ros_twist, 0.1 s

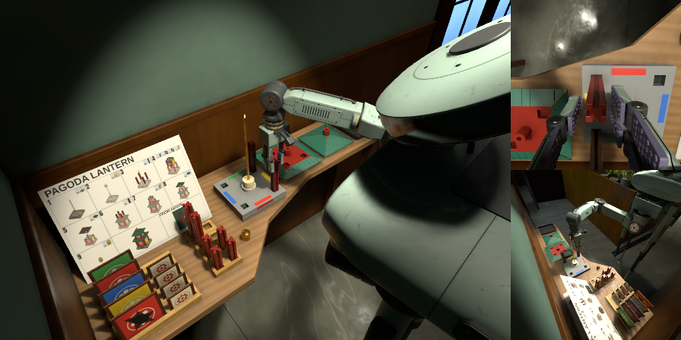R 664 -207 162, -1 -1 -100, 12 99 -1, 35. Base. Camera 56 422 889, 56 -50 -66, -69 -73 -4

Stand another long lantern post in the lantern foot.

twist: {linear: {x: -0.003, y: 0.002, z: 0.036}, angular: {x: 0.00, y: 0.00, z: 0.00}}
gripper: {position: 0.035}
cmd_vel: {linear: {x: 0.000, y: 0.000}, angular: {z: 0.00}}
